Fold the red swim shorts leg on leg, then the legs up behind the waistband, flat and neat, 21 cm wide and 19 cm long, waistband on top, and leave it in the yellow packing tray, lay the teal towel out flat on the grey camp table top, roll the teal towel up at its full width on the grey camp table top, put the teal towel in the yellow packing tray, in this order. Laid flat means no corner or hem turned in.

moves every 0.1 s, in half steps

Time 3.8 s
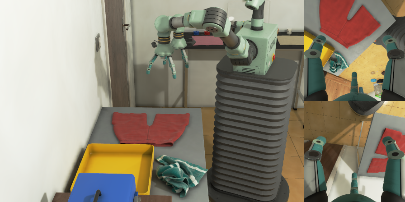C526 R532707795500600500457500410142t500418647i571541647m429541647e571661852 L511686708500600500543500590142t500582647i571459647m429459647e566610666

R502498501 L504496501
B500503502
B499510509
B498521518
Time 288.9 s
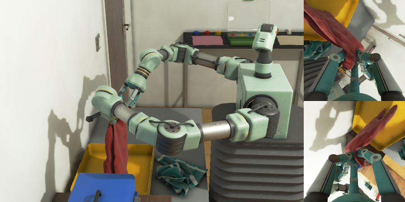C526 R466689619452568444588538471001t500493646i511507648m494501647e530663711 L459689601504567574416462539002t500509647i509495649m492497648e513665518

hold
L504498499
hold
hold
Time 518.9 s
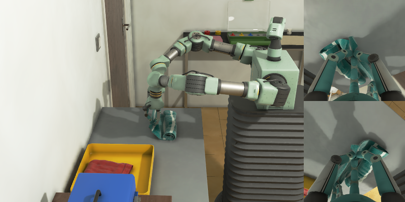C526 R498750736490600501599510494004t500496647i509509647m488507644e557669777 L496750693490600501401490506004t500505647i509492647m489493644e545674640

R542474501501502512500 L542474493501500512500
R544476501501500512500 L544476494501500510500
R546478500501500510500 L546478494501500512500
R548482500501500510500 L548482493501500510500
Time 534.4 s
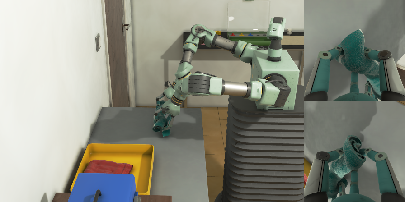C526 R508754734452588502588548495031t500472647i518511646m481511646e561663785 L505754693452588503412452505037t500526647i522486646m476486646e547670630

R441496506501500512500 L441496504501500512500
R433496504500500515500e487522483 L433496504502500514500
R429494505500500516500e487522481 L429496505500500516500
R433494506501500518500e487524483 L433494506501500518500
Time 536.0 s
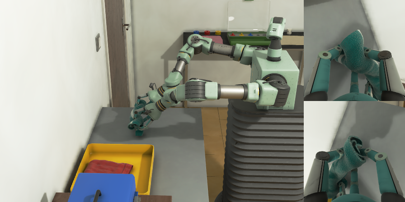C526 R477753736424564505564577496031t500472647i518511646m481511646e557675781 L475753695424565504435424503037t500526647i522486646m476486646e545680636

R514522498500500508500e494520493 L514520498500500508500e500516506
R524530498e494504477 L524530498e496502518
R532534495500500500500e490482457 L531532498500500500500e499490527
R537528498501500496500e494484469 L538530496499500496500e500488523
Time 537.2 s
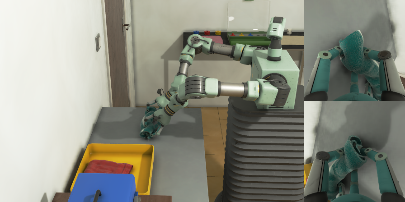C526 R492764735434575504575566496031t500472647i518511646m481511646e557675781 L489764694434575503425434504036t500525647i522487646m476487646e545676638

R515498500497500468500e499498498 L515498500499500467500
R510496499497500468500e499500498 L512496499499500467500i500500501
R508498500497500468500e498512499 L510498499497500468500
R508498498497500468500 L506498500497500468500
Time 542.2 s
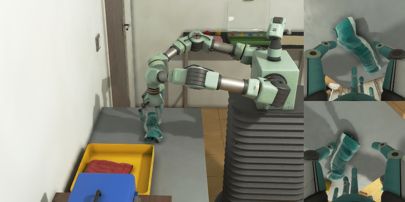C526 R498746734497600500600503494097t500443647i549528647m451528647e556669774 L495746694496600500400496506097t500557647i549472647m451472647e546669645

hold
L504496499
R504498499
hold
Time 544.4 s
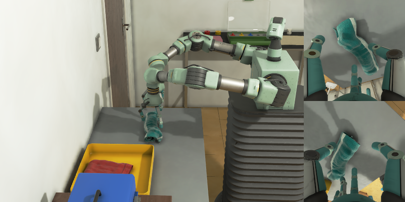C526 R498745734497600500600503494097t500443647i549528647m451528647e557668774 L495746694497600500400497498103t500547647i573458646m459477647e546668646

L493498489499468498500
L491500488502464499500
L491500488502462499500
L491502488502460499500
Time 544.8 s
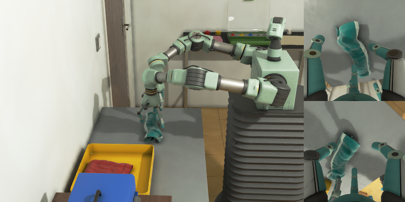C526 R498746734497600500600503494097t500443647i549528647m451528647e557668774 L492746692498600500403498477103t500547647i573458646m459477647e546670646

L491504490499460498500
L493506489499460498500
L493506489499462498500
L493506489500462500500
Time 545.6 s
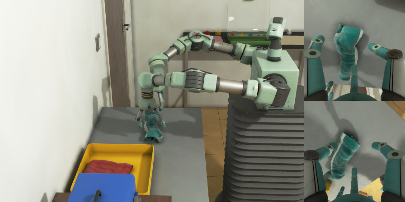C526 R498745734497600500600503494097t500443647i549528647m451528647e557668774 L489749689500600500423499437103t500547647i573458646m459477647e545673648

L495514491502460499500
L495520491500462500500
L496528493500466500500
L498534492500470500500
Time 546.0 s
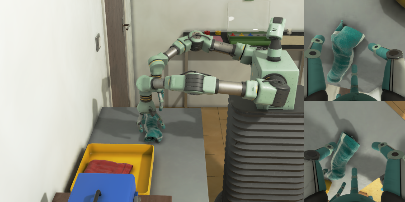C526 R498745734497600500600503494097t500443647i549528647m451528647e557668774 L487754687500600500442500419103t500547647i573458646m459477647e545677648

L501538496500480500500
L503538497
L504536499
L504532501
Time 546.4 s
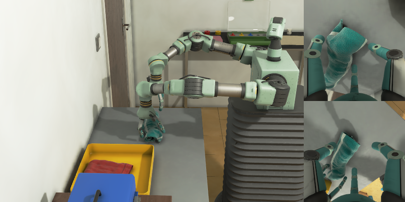C526 R498746734497600500600503494097t500443647i549528647m451528647e557668774 L487761687500600500447500415103t500547647i573458646m459477647e544681649

L504526501
L506520498
hold
hold
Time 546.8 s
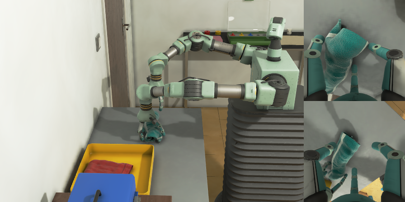C526 R498746734497600500600503494097t500443647i549528647m451528647e557668774 L487764687500600500447500415103t500547647i573458646m459477647e544684649

L504498499
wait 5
L506496498
hold
hold
hold
Li497502500
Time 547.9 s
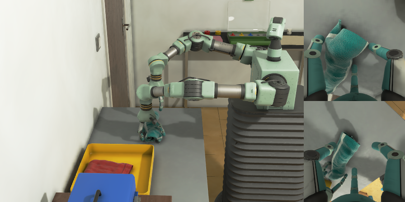C526 R498746734497600500600503494097t500443647i549528647m451528647e557668774 L487764687500600500447500415103t500547647i573458646m459477647e544684649

L504496501i492504502
Li484509505
Li483510505
Li485509503
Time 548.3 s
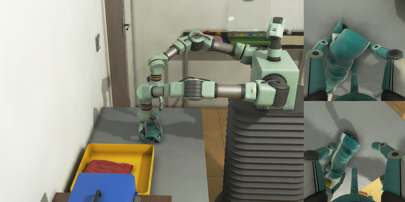C526 R498746734497600500600503494097t500443647i549528647m451528647e557668774 L487764687500600500447500415091t500547647i558467650m459477647e544684649

Li490506501
Li492504500
Li493504499
Li493504499
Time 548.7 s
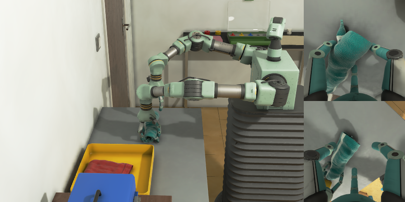C526 R498746734497600500600503494097t500443647i549528647m451528647e557668774 L487764687500600500447500415083t500547647i548472650m459477647e544684649

Li494504499
Li494503498
Li494503498
Li495503498
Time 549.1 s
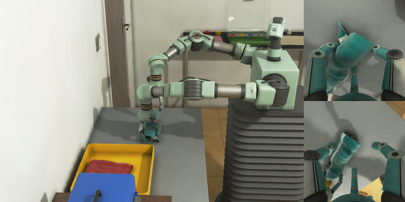C526 R498746734497600500600503494097t500443647i549528647m451528647e557668774 L487764687500600500447500415078t500547647i541476648m459477647e544684649

Li496502498
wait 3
Li505498500
Li518490500
Li513493501
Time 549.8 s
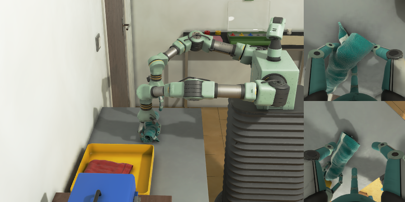C526 R498746734497600500600503494097t500443647i549528647m451528647e557668774 L487764687500600500447500415079t500547647i543476647m459477647e544684649

Li510494501
Li507496501
Li506496501
Li506496501
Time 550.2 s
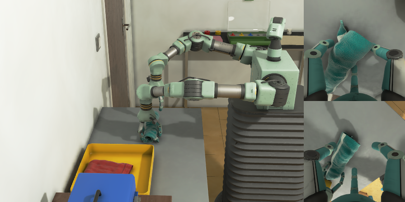C526 R498746734497600500600503494097t500443647i549528647m451528647e557668774 L487764687500600500447500415089t500547647i556468648m459477647e544684649

Li506496500
Li507496500
Li507496499
Li507496499
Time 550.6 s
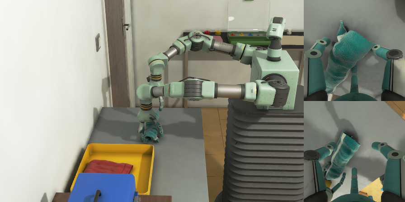C526 R498746734497600500600503494097t500443647i549528647m451528647e557668774 L487764687500600500447500415095t500547647i564463648m459477647e544684649

Li507496499
Li506497499
hold
R502498499 L499494498
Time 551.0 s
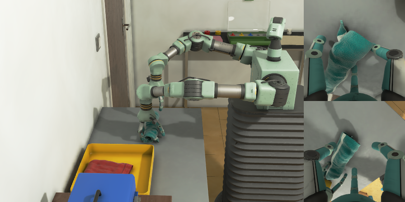C526 R498746734497600500600503494097t500443647i549528647m451528647e557668774 L487764687500600500447500415101t500547647i571459647m459477647e544684649

L495490497
R501498496 L491484496500502500500
L491476496498504501500
R502496491 L497466497498506501500
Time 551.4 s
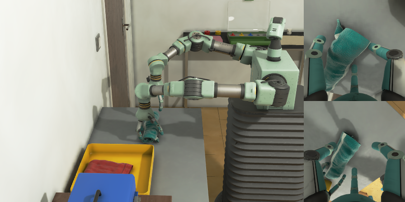C526 R498746733497600500600503494097t500443647i549528647m451528647e556668773 L485762686500600500446500416101t500547647i572459647m459477647e544684650

R502496491 L501464498501508502500
hold
L504488499
hold
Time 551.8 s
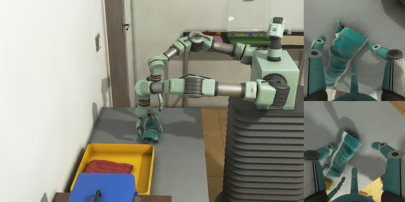C526 R498745732497600500600503494097t500443647i549528647m451528647e556668772 L485758686500600500443500418101t500547647i572459647m459477647e544681650

hold
hold
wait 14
Rt500499500i502501500m499501500 L504490499500502500500t500510500i494503501m491494500
R503496497t500498500m498501500 L506484498500504500500t500512500i482510501m490494500
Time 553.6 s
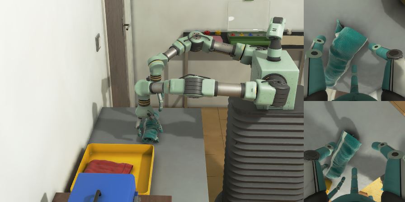C526 R498745732497600500600503494097t500443647i549528647m451528647e556668772 L485758686500600500443500418101t500547647i571459647m459476647e544681650

R502496493 L506472498500506500500i482510500
R500496492t500499500m499500500 L508466500500510500500i486508499
R499496490 L508464500500512500500i494504498
R499496490 L510468499500516500500
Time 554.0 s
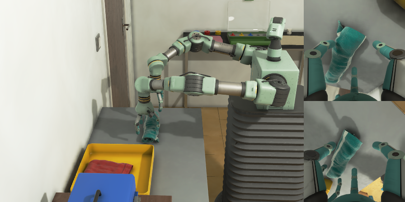C526 R497745731497600500600503494100t500442647i550529647m450529647e556669771 L485753686500600500439500421101t500558647i551470647m450471647e544678649

R501496489 L510474499500524500500
R499496490500502500500 L510476499500530500500
R499496490 L512480499500536500500
R499496490499504498500 L513482501500536500500
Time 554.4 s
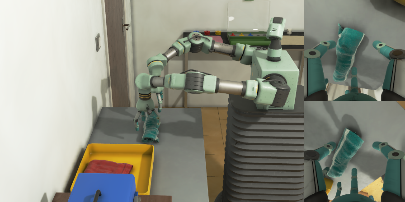C526 R497745729497600500600503494100t500442647i550529647m450529647e555669769 L486749686500600500427500432100t500558647i551471646m450471647e545675648

R501496489 L515484500500538500500
R501496489 L515484500500538500500
R501496489501502498500 L518486499500538500500
R502498491 L519486501500536500500
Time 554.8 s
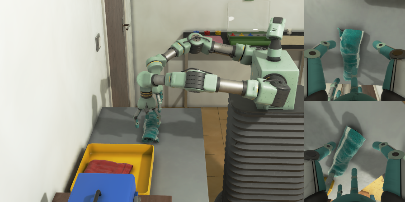C526 R496745727498600500600502492100t500442647i550529647m450529647e555669767 L488747687500600500413500451101t500558647i551471646m450471647e545673646

R502498491 L519488501500536500500
R502498491500502500500 L519488503500536500500
R502496491500504500500 L521490502500538500500
R502496491499504498500 L523492502500536500500
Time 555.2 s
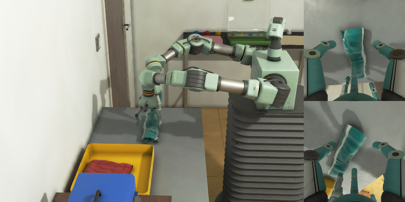C526 R496745726499600500600501491100t500442647i550529647m450529647e554670764 L491745687500600500405500469101t500558647i551471646m450471647e546670644

R502496493 L523494502500534500500
R502498493 L521494501500532500500
R501498496500502500500 L517496502500526500500
R501498498 L515496502500518500500
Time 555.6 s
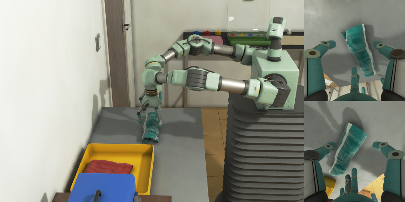C526 R496745724500600500599500490100t500442647i550529647m450529647e554670763 L494745687500600500400500491101t500558647i551471646m450471647e546668641

L511498501500510500500
hold
hold
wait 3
R504496501
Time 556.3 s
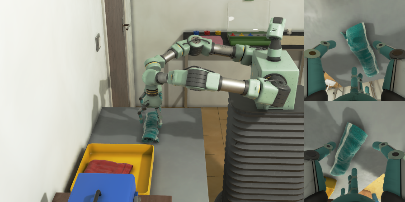C526 R496745724500600500599500489100t500442647i550529647m450529647e554671762 L495745687500600500400500496101t500558647i551471646m450471647e546668641

hold
hold
R504498501
hold
R504498501
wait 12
Lt500503502i484509500m517510500
hold
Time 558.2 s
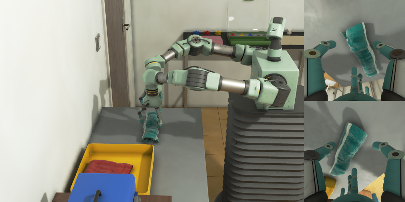C526 R496745724500600500599500489100t500442647i550529647m450529647e554670763 L495745687500600500400500495100t500559647i550471646m450471647e546668641

Lt500503502i484509500m516509500
Lt500506501
Lt500507501
Lt500508500
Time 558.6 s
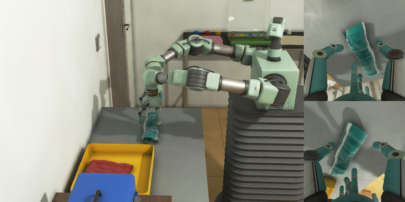C526 R496745724500600500599500489100t500442647i550529647m450529647e554670763 L495745687500600500400500495079t500566649i533481647m467481647e546668641

Lt500508499
Lt500509499
Lt500508499
Lt500508499
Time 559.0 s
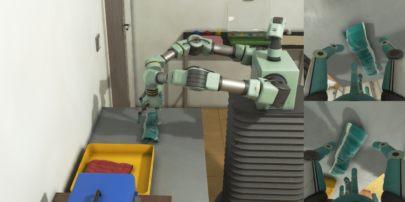C526 R496745724500600500599500489100t500442647i550529647m450529647e554670763 L495745687500600500400500495084t500575649i533481647m468481647e546668641

Lt500509497
hold
hold
Rt500490500i492495500m508495500
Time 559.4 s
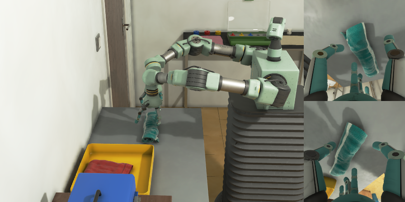C526 R496745724500600500599500489100t500442647i550529647m450529647e554670763 L495745687500600500400500495091t500585646i533481647m468481647e546668641

Rt500497502i483490500m517490500
Rt500498502
Rt500498502m512494500
Rt500495501
